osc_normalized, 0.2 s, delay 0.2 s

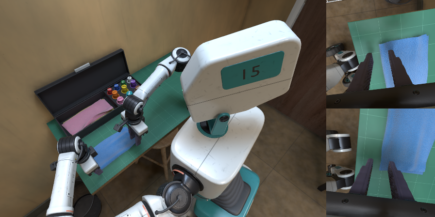R 369 100 824, 6 8 -100, 98 -18 5, 34. L 407 304 824, 3 -9 -100, 98 -18 5, 34. Base. Camera -23 369 1646, 38 -48 -79, -79 -61 -2

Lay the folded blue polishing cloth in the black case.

[-0.002, 0.006, -0.079, 0.005, -0.014, -0.001, 0.47, -0.003, -0.001, -0.079, -0.004, -0.009, 0.000, 0.46, 0.000, 0.000, 0.000]
